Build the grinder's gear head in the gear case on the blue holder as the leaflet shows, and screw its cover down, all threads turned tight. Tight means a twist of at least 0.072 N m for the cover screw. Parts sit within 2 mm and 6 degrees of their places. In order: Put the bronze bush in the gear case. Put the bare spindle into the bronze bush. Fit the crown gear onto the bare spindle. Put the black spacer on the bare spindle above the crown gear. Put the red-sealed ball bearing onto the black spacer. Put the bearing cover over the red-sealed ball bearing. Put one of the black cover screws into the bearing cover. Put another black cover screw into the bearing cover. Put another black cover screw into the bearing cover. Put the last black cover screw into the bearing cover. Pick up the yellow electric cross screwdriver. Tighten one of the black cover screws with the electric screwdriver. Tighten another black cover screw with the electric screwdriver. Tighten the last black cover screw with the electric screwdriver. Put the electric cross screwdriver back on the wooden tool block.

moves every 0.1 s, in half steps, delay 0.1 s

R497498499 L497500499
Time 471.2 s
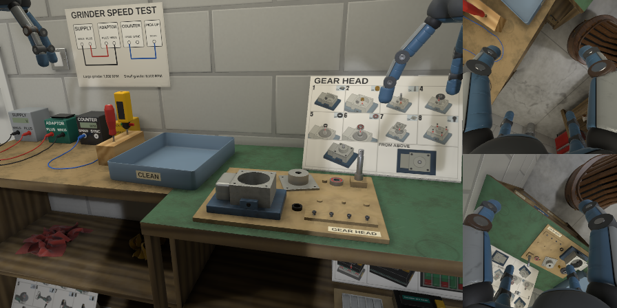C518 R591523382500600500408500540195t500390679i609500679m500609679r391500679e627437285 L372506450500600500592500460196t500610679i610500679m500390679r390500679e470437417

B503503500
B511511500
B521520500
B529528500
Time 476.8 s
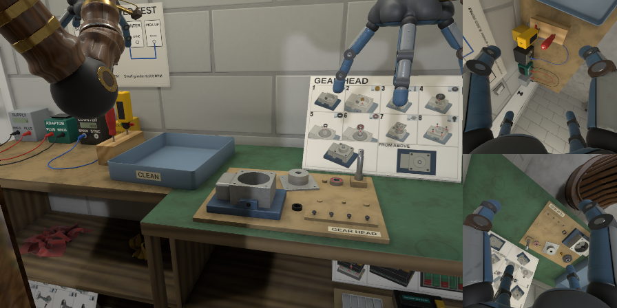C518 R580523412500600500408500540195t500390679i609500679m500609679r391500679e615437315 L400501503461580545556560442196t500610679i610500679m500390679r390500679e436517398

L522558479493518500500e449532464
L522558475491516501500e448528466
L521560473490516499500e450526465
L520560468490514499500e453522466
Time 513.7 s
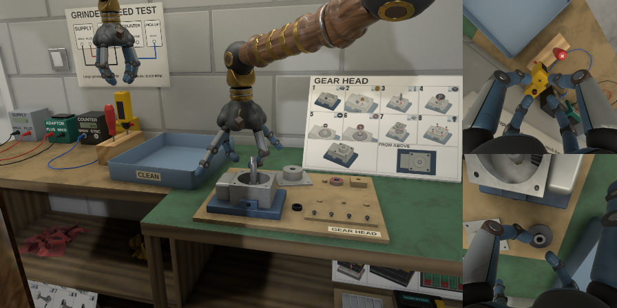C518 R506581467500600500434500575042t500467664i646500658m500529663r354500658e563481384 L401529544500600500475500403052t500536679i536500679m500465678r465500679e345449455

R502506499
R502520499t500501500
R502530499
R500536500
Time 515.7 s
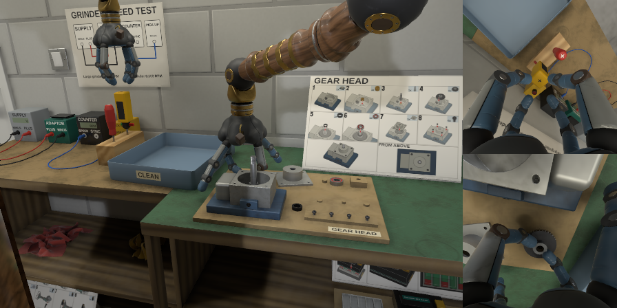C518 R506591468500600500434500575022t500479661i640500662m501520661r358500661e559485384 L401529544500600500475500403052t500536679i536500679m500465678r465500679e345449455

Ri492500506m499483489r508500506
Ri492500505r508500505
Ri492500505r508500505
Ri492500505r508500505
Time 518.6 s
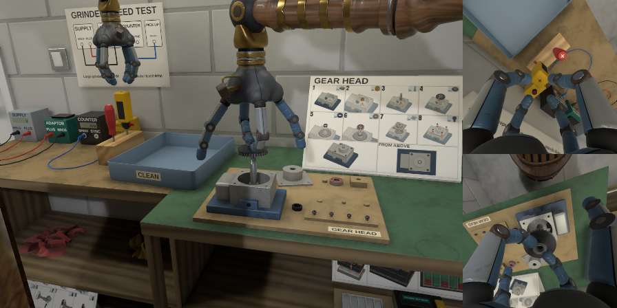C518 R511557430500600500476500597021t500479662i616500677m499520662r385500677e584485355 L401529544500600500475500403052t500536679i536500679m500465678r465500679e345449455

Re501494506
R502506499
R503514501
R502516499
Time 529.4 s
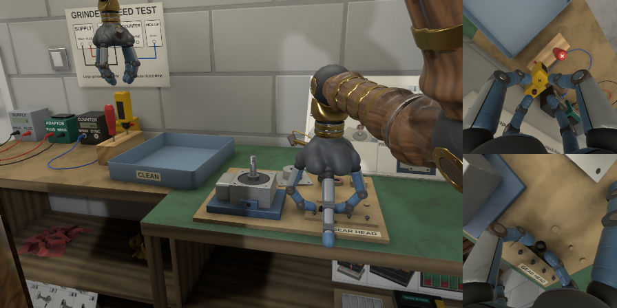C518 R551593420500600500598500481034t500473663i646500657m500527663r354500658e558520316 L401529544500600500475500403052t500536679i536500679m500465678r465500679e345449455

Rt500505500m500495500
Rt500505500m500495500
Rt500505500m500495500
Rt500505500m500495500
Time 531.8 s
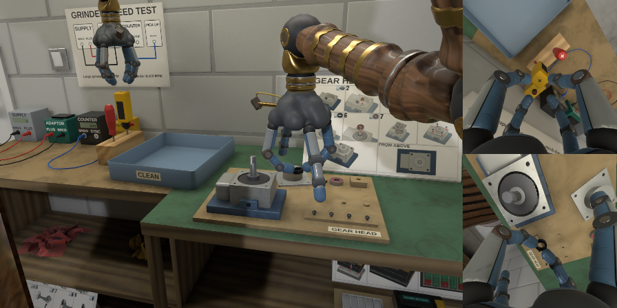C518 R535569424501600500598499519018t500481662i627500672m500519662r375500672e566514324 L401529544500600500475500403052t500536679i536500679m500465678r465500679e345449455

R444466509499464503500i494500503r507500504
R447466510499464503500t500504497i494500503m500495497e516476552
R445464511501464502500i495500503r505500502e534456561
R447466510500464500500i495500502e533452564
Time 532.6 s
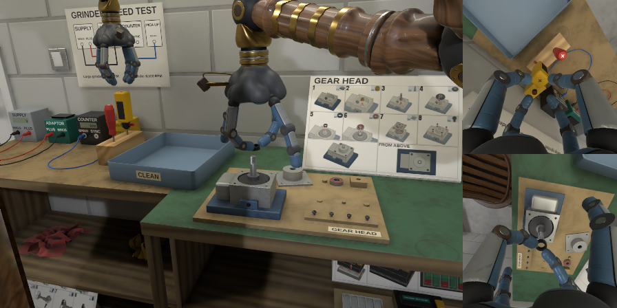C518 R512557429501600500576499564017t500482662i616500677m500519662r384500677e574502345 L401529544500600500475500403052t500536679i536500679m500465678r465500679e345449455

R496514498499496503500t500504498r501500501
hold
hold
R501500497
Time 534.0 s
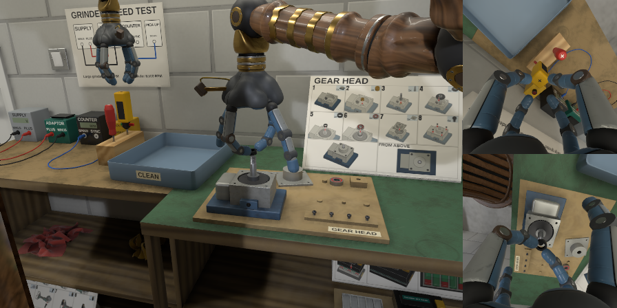C518 R511560429500600500575500566017t500482663i616500677m500519662r384500677e573503346 L401529544500600500475500403052t500536679i536500679m500465678r465500679e345449455

R503498498499500506500
R503498498499500506500
R503500498499500506500
R502500496500500507500
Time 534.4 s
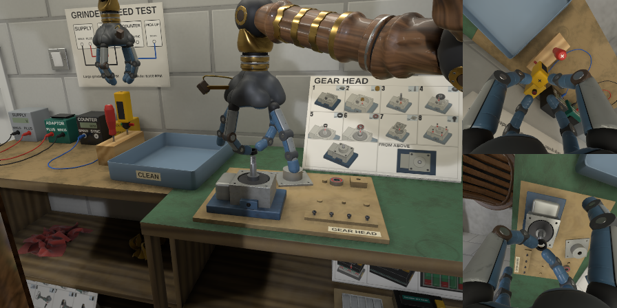C518 R512560429496600499575503566017t500482663i616500677m500519662r384500677e573503344 L401529544500600500475500403052t500536679i536500679m500465678r465500679e345449455

R502498496500500507500
R502498496499500506500
R503500498499500506500
R503500498499500506500
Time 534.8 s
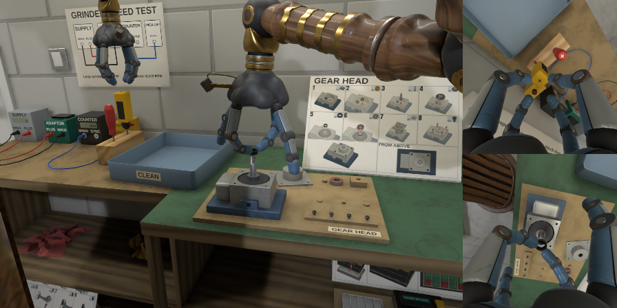C518 R512560429492600498575507566017t500482663i616500677m500519662r384500677e573504343 L401529544500600500475500403052t500536679i536500679m500465678r465500679e345449455

R502504496500500504500
R502510496500500504500
R502514496
R502512496
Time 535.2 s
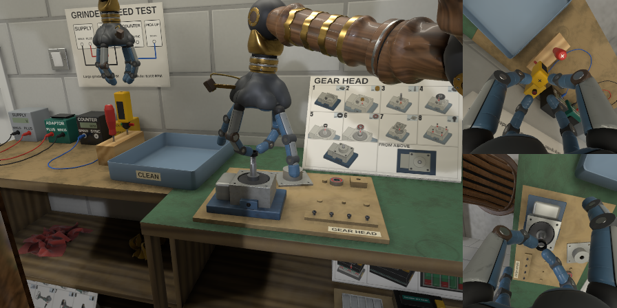C518 R512561429488599498574510566017t500482663i616500677m500519662r384500677e573505341 L401529544500600500475500403052t500536679i536500679m500465678r465500679e345449455

R501506497
hold
hold
hold
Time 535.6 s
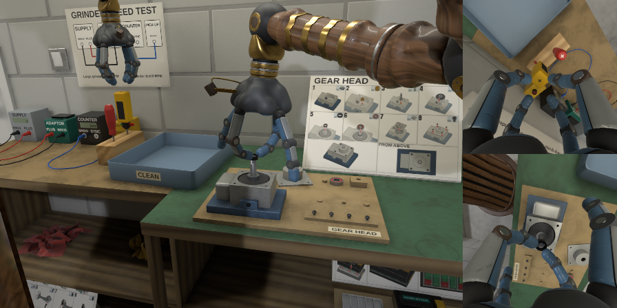C518 R512563429488599498574511566017t500482663i616500677m500519662r384500677e572505340 L401529544500600500475500403052t500536679i536500679m500465678r465500679e345449455

R502512496
R502526496
R501530497e497502502
R501528497501500497500
R501518497
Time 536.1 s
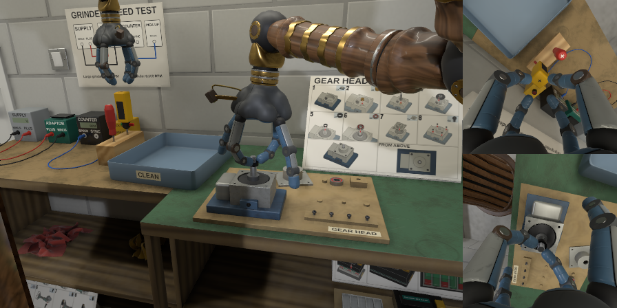C518 R512568429488599498574511566017t500482663i616500677m500519662r384500677e572506340 L401529544500600500475500403052t500536679i536500679m500465678r465500679e345449455

R501506497502500496500
R501502497503500493500
R500502496501500494500
R501502497501500494500t500504497m500496498
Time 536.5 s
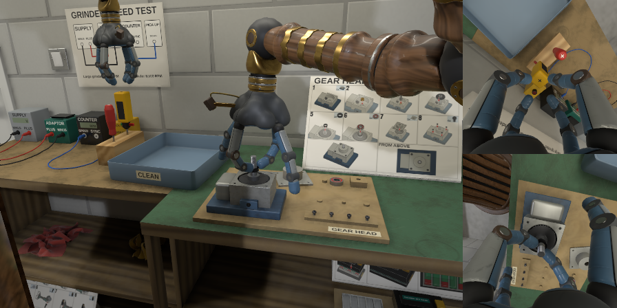C518 R512570429491600499574507566017t500482663i616500677m500519662r384500677e571506340 L401529544500600500475500403052t500536679i536500679m500465678r465500679e345449455

R501502497501500494500
R499504498501500494500
R501504497501500494500
R501502497501500494500
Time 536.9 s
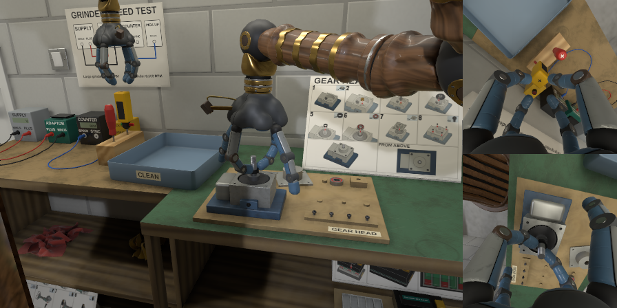C518 R512571429495600499575504566017t500482662i616500677m500519663r384500677e571506341 L401529544500600500475500403052t500536679i536500679m500465678r465500679e345449455

R500502496501500494500t500504497m500494497
R500506496501500494500
R501508497
hold
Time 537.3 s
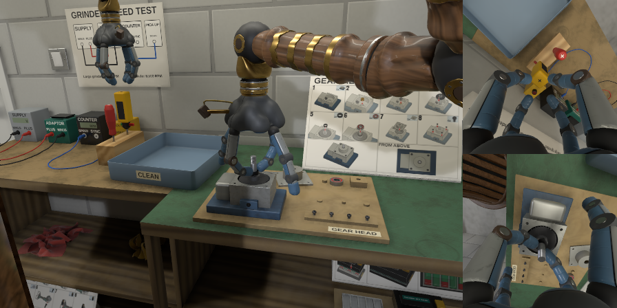C518 R512572429500600500575500566017t500482662i616500677m500519663r384500677e570506342 L401529544500600500475500403052t500536679i536500679m500465678r465500679e345449455

hold
Rt500503498m500495497
Rt500501499m500498499
Rt500499500m500501500
Rt500498500m500502500
Rt500498500m500503500
Rt500497500m500503500
Rt500494500i506500497m500506500r494500497
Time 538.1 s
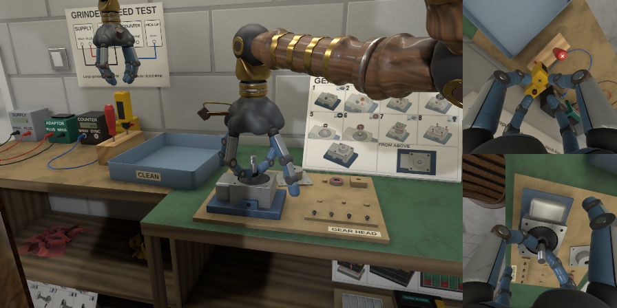C518 R512573429500600500575500566021t500480662i616500677m500521663r384500677e570506342 L401529544500600500475500403052t500536679i536500679m500465678r465500679e345449455

Rt500494501i518500491r483500491
Rt500495501i520500489r479500487
Ri519500488r480500486
R502496496i513500490r487500490
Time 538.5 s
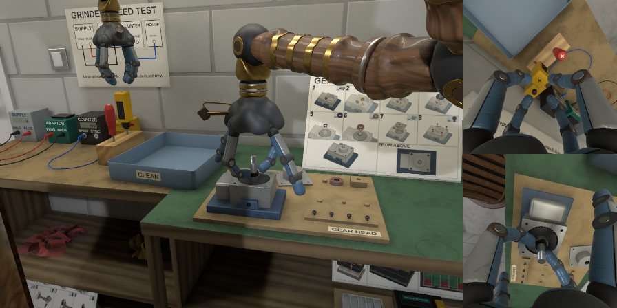C518 R512573429500600500575500566033t500474663i633500668m500526663r368500668e570506342 L401529544500600500475500403052t500536679i536500679m500465678r465500679e345449455

R502482496i510500492r490500492
R502464499m500500499
R502438499i503500497r496500497e511482521
R506420499i501500499e517474527
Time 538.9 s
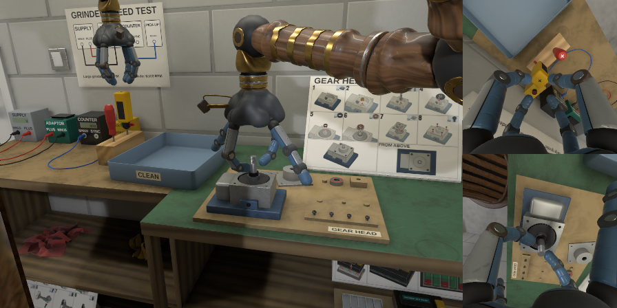C518 R512567429500600500575500566033t500473663i645500659m500527663r356500659e571506342 L401529544500600500475500403052t500536679i536500679m500465678r465500679e345449455

R514408503i501500499e519470531
R521406508500498500500t500497500m500503500e524462535
R536418515500496500500t500494500m500506500e543438539
R550438520498496501500t500495500e562412539
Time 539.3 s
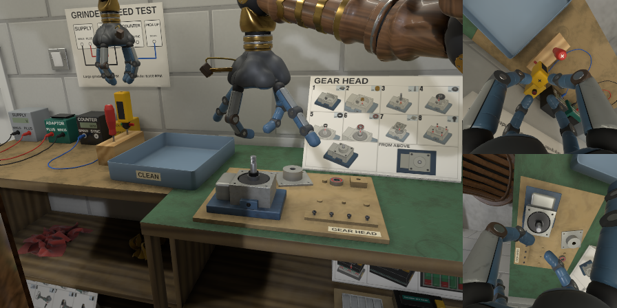C518 R516548431500600501574499567036t500472663i646500658m500528662r354500658e576499347 L401529544500600500475500403052t500536679i536500679m500465678r465500679e345449455

R565470528498494501500e558416525
R578502534500494500500e539446509
R582530536500494500500
R579546536500492500500
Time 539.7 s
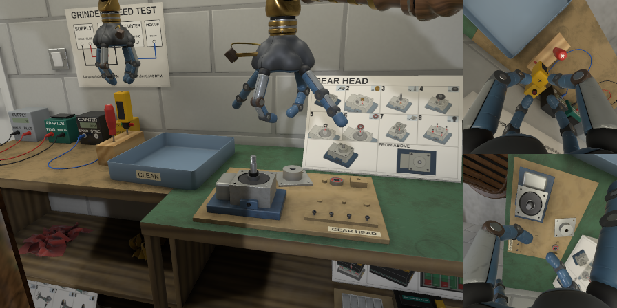C518 R531544438500600500571500570045t500468663i646500658m500532663r354500658e588484351 L401529544500600500475500403052t500536679i536500679m500465678r465500679e345449455

R575556533500492500500
R573562530503494501500
R570566529503494501500
R570568529502494499500
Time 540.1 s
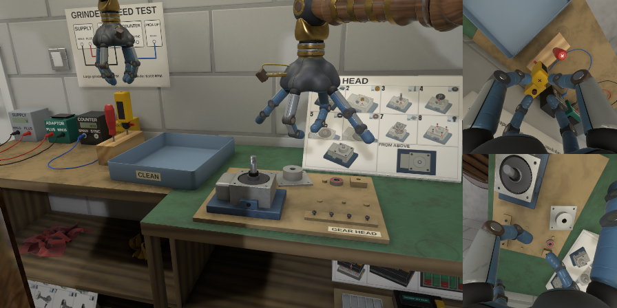C518 R547557446499600499567501574045t500468663i646500658m500532663r354500658e588483350 L401529544500600500475500403052t500536679i536500679m500465678r465500679e345449455

R570568529502494499500
R568568530503494498500
R562566527503496498500
R552564522502496499500
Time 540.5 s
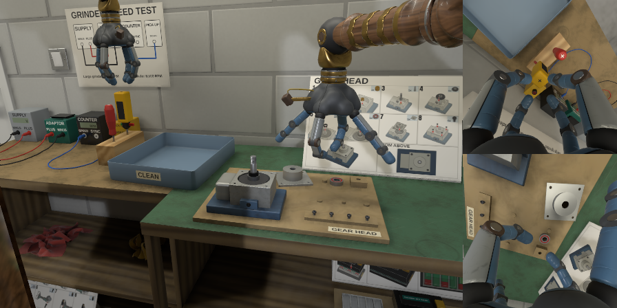C518 R562572453500600499563501577045t500468663i646500658m500532663r354500658e586485352 L401529544500600500475500403052t500536679i536500679m500465678r465500679e345449455

R534554512
R514540503
R503520498503500498500
hold
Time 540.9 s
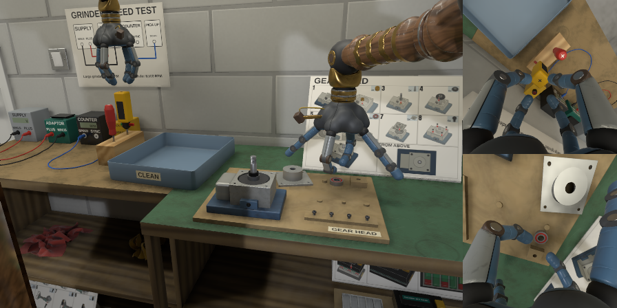C518 R568583456500600499562501578045t500468663i646500658m500532663r354500658e582487356 L401529544500600500475500403052t500536679i536500679m500465678r465500679e345449455

hold
R501500497
R502502499
R502512499
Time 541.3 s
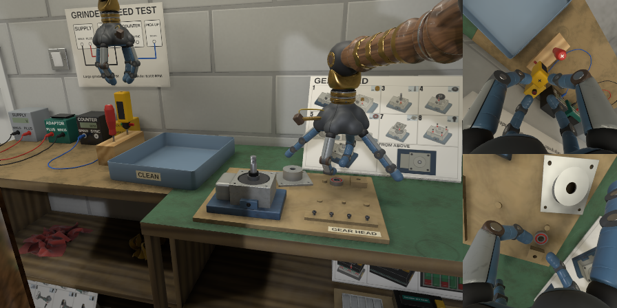C518 R568583456500600500562500578045t500468663i646500658m500532663r354500658e582488355 L401529544500600500475500403052t500536679i536500679m500465678r465500679e345449455

R500524500
R499534498e485504517
R501538497
R502530499
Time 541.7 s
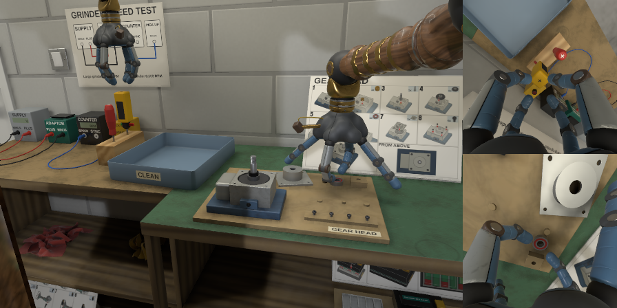C518 R568590457500600500562500578045t500468663i646500658m500532663r354500658e580489357 L401529544500600500475500403052t500536679i536500679m500465678r465500679e345449455

R501518497
R501506497
hold
R501500497t500503500m500498500
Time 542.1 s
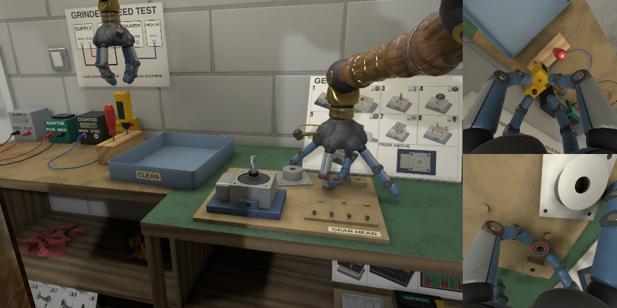C518 R568593457500600500562500578045t500468663i646500658m500532663r354500658e579490357 L401529544500600500475500403052t500536679i536500679m500465678r465500679e345449455

Rt500506500m500495500
hold
Rt500505500m500495500
Rt500505500m500495500
Rm500495500
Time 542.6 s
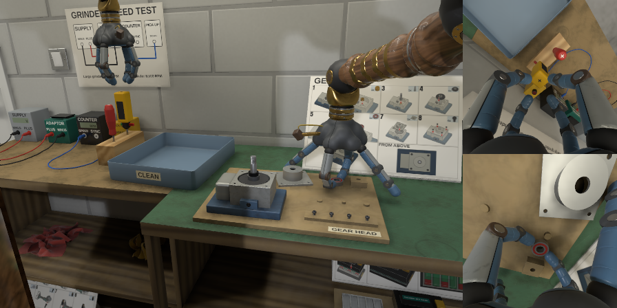C518 R568593457500600500562500578034t500474663i646500658m500528663r354500658e578490357 L401529544500600500475500403052t500536679i536500679m500465678r465500679e345449455

Rt500499500m501500500
Rt500502498i498500501m500496497r501500501
Rt500504497i494500505m500493495r505500504
Rt500506496i492500506m500490494r508500507
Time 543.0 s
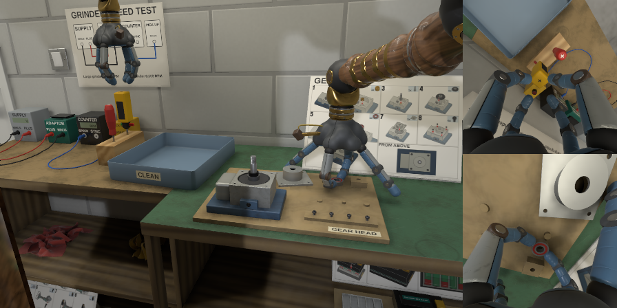C518 R568593457500600500562500578031t500475662i644500659m500526662r354500658e578490357 L401529544500600500475500403052t500536679i536500679m500465678r465500679e345449455

Ri492500506m500491495r508500506
Rt500506497i492500506r508500506
Ri492500506r508500506
Rr508500505
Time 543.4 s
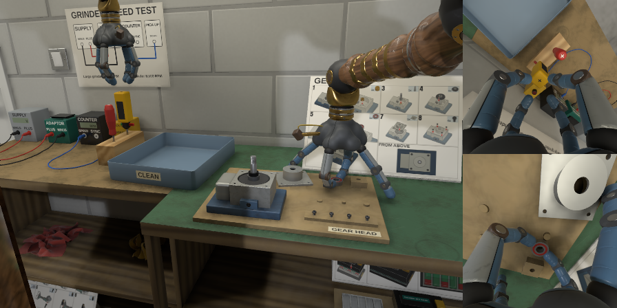C518 R567593457500600500563500578029t500476662i639500663m500525662r364500666e578490357 L401529544500600500475500403052t500536679i536500679m500465678r465500679e345449455

Rt500506496i492500506r508500505
R501496494i492499506r508500505
R501484494r508500505
R496470493499496498500i492499505r508500504
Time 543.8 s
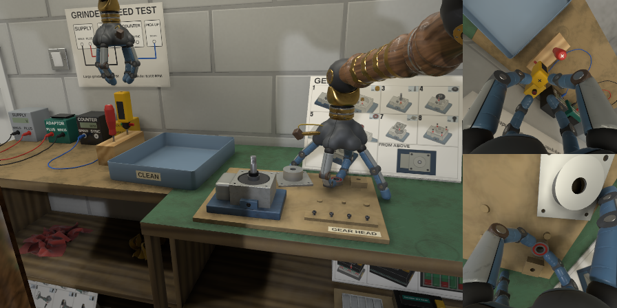C518 R567593457500600500563500578029t500476662i636501666m500525662r374500672e579491357 L401529544500600500475500403052t500536679i536500679m500465678r465500679e345449455

R477462486500492500500i492499505r505500502
R457462477500488500500i492500505r503500501
R438456468500482500500i492500505r504500502e513492490
R426452461500478500500i491500505r504500502e515490490
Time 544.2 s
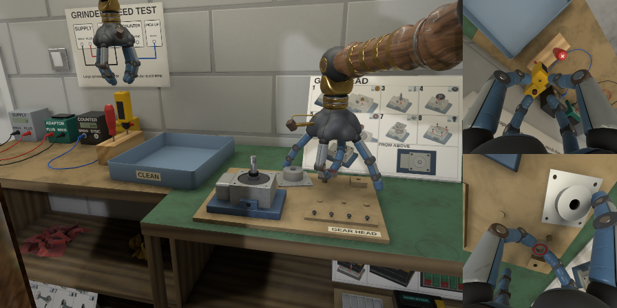C518 R561585454500600501557499582029t500476662i627501672m500525662r381500675e581490354 L401529544500600500475500403052t500536679i536500679m500465678r465500679e345449455

R421450460498476501500
R420450458498476501500
R419450457498476501500i496500501
R419450457498476501500e504490510
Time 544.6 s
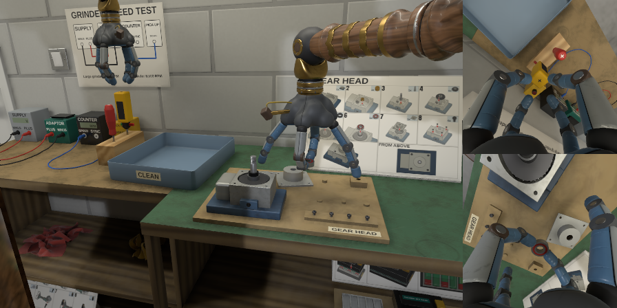C518 R543574445501600501541499591029t500476662i619500676m500525662r384500677e585489349 L401529544500600500475500403052t500536679i536500679m500465678r465500679e345449455

R418450459498476501500e503486517
R418450459498476501500e498488520
R420452458498476501500e495492522
R423456461498478501500e493492526
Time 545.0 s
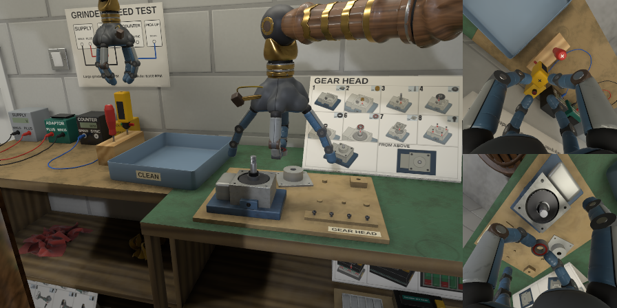C518 R525563436501600501524499597029t500476662i616500676m500525662r384500677e586487350 L401529544500600500475500403052t500536679i536500679m500465678r465500679e345449455

R437466467498482501500
R454480475498486501500
R472502485498492501500
R485518491498496501500
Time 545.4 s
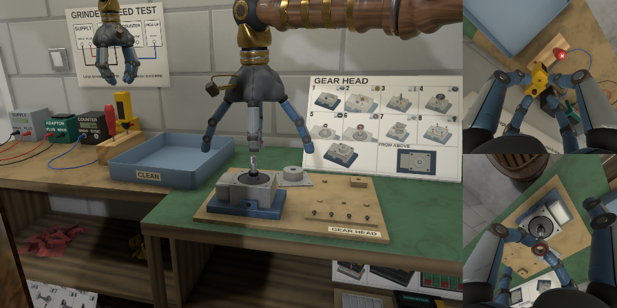C518 R513557430501600501512499599029t500476662i616500676m500525662r384500677e585486353 L401529544500600500475500403052t500536679i536500679m500465678r465500679e345449455

R494514494
R500504496
hold
hold
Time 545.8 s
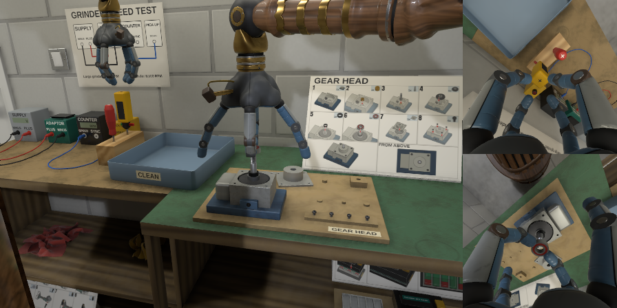C518 R511560429500600500511500599029t500476662i616500676m500525662r384500677e584487354 L401529544500600500475500403052t500536679i536500679m500465678r465500679e345449455

hold
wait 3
R502504499
R503510501
R502514499
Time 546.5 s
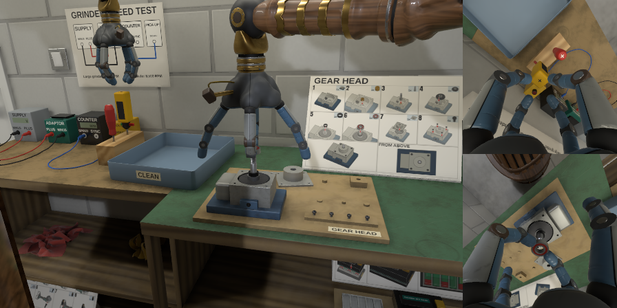C518 R511561430500600500511500599029t500476662i616500676m500525662r384500677e583487354 L401529544500600500475500403052t500536679i536500679m500465678r465500679e345449455

R501512497
R501510497
R501508497
R501504497
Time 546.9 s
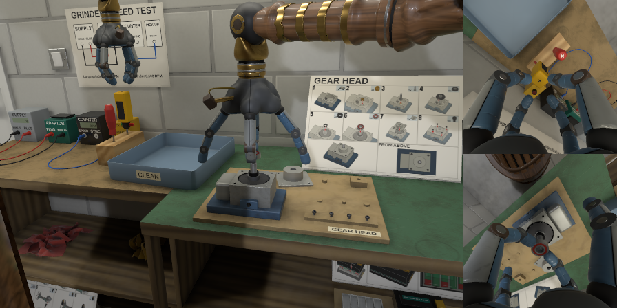C518 R511563430500600500511500599029t500476662i616500676m500525662r384500677e583488353 L401529544500600500475500403052t500536679i536500679m500465678r465500679e345449455

hold
Ri500500501m499492496
hold
R501500497
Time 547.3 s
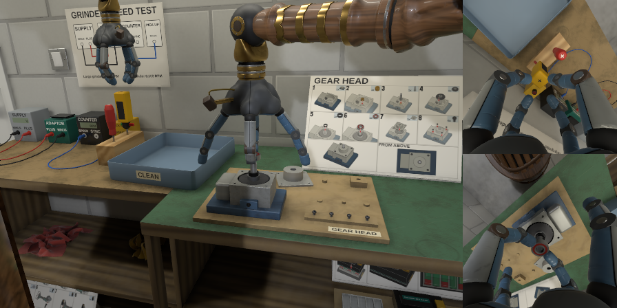C518 R511564430500600500511500599029t500476662i616500677m500525662r384500677e583489353 L401529544500600500475500403052t500536679i536500679m500465678r465500679e345449455

R501510497
R501522497
R502528496
R501530497e495504503
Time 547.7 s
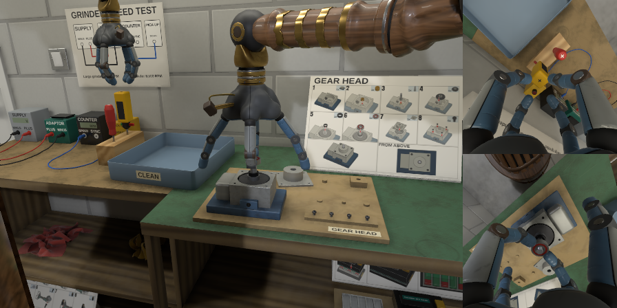C518 R511567430500600500511500599029t500477662i616500677m499525662r384500677e582490353 L401529544500600500475500403052t500536679i536500679m500465678r465500679e345449455

R501524497
R501514497
R500506496
hold
